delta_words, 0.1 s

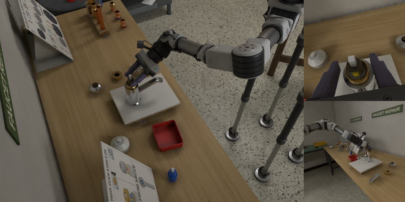R -123 891 839, -74 57 -36, -44 0 90, 51. Base. Camera 1068, -3 78 63, 100 4 0

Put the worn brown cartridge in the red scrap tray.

R right 0 close 40 B500500500
